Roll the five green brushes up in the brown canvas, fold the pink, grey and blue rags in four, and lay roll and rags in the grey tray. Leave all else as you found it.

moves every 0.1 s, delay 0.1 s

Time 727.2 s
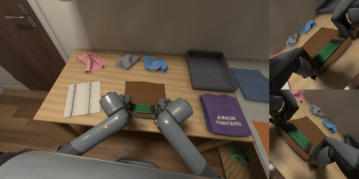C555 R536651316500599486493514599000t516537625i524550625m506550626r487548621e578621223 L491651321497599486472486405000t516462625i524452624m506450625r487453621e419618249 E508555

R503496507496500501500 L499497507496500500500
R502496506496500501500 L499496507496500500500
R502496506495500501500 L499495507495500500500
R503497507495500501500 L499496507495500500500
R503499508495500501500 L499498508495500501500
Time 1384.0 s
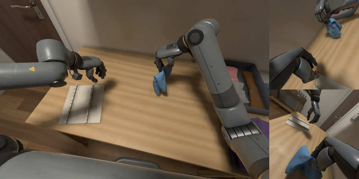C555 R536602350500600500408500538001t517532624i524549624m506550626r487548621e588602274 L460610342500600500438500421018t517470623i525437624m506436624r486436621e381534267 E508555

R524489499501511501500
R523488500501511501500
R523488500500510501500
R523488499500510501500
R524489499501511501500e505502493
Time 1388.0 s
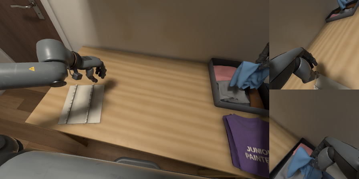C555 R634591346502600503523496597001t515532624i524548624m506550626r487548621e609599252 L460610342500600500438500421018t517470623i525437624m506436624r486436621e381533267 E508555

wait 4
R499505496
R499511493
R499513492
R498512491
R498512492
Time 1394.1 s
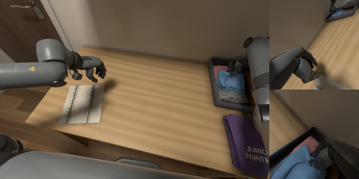C555 R640633371499597476504524597001t515532624i524548624m506550626r487548621e602583280 L460610342500600500438500421018t517470623i525437624m506436624r486436621e381534267 E508555

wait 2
Rt503514496i500498499m500499498r500505501
Rt502502498i501510501m500511500r499510500
R500499500t502494500i502519501m500514500r498519500
Rt501491500i502519500m500516499r499514500
Rt500491501i501514499m500511499r499508499
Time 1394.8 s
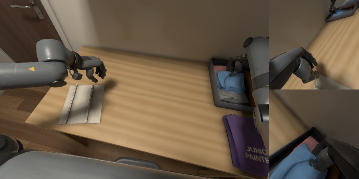C555 R640633371499597476504524597019t517528623i525564625m506563625r486564621e602583280 L460610342500600500438500421018t517470623i525437624m506436624r486436621e381533267 E508555

R501500501501500500500t500496500r500505500
Ri500501500m500502500
R500499500
Rr500501500
R500498500501500500500
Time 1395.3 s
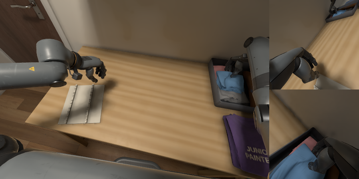C555 R641632372499597477504523597028t517525623i526569625m506569625r485569621e602583280 L460610342500600500438500421018t517470623i525437624m506436624r486436621e381533267 E508555

R500497501502500500500
R501497501
R501497501501500500500
R500496502502500500500
R500496501502500500500
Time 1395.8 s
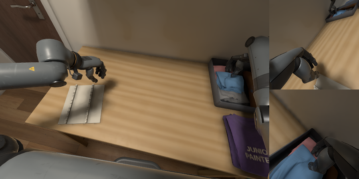C555 R641631372499598480504520598028t517524623i525569625m506569625r485569621e602584279 L460610342500600500438500421018t517470623i525437624m506436624r486436621e381533267 E508555

R500493501502500499500
R500490500503500499500
R500489500504500500500
R500489500504500500500
R500489500504500500500
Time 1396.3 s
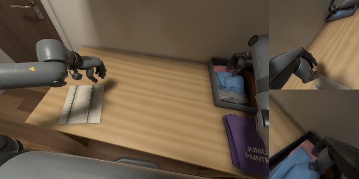C555 R641626373500599486504514599028t517524623i525569625m506569625r485569621e604586276 L460610342500600500438500421018t517470623i525437624m506436624r486436621e381534267 E508555

R500490499504500500500
R498487495504499500500
R496485490503499500500
R496484488503499500500
R496484487503498501500
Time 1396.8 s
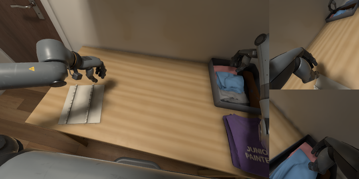C555 R639618370501600493503507600028t517524623i525569625m506569625r485569621e606590270 L460610342500600500438500421018t517470623i525437624m506436624r486436621e381534267 E508555

R496484487503498501500
R496484488503498500500
R496484488503498500500
R496485489503498500500
R498491493
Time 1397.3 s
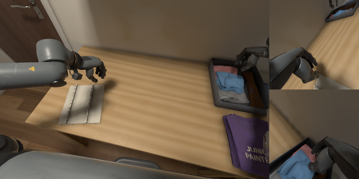C555 R637609363501600500499500600028t517524623i525569625m506569625r485569621e608594262 L460610342500600500438500421018t517470623i525437624m506436624r486436621e381534267 E508555

hold
hold
hold
R493497490501499501500t500497500i500503500m500503500r500503500 Lt500504500i500496500m500496500r500496500
R486494480t500491500i501509500m500508500r499509500 Lt500509500i501490500m500491500r499491500
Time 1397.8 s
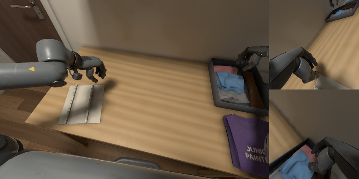C555 R636608361501600501498499600029t517524623i526569625m506570625r485570621e608595260 L460610341500600500438500421019t517471623i525436624m506435624r486436621e381533266 E508555

R484493476501498500500t500486500i501514500m500513500r499514500 Lt500514500i501485500m500486500r499487500
R484493476502497500500t500483500i502517500m500516500r499516500 Lt500517500i502483500m500485500r498483500
R483494477t500487500i501513500m500513500r499513500 Lt500518500i502483500m500484500r499486501
R483495478501498501500t500492500 Lm500487500r499487500
R478497480501497500500 Lm500492500
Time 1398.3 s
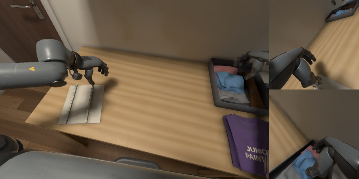C555 R627605348500600504494496600067t517505624i527589625m506589625r484589621e607602249 L460610342500600500438500421065t517494623i527412625m506413624r484414622e381533267 E508555

R474498482500497500500 Li500498500
R471499483500497501500
R471500484500497501500
R471500484500497500500
R471500484501497500500
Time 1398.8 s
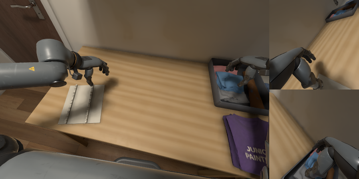C555 R611605338501600505488495599070t517504623i527590625m506590625r484590621e603608240 L460610342500600500438500421070t517496623i527410625m506410624r484410621e381534267 E508555

R471499484501497501500
R472499484500496501500e489508489
R472500484500496501500
R471500484500497500500
R471499484500497500500
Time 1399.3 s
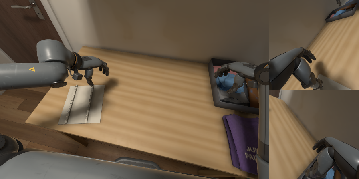C555 R595605329500600506482494598070t517504624i527590625m506590625r484590621e598613232 L460611342500600500438500421070t517496623i527410625m506410624r484410621e381534267 E508555

R473499485500497501500
R484500491
R494500497500499500500
R500500500
hold
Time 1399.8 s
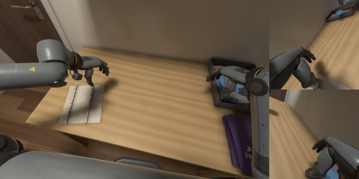C555 R588604325499600507479493598070t517504624i527590625m506590625r484590621e596614229 L460611342500600500438500421070t517496623i527410625m506410624r484410621e381534267 E508555

hold
hold
hold
hold
hold
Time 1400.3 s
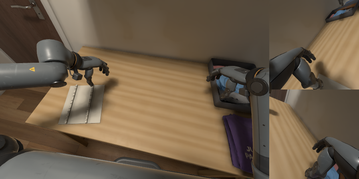C555 R588605325499600507479493598070t517504624i527590625m506590625r484590621e596614229 L460611342500600500438500421070t517496623i527410625m506410624r484410621e381534267 E508555

hold
hold
hold
hold
hold
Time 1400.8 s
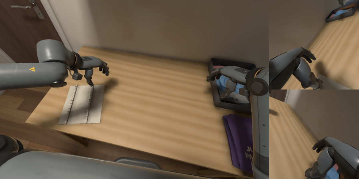C555 R588605325499600507479493598070t517504624i527590625m506590625r484590621e596614229 L460611342500600500438500421070t517496623i527410625m506410624r484410621e381534267 E508555

done
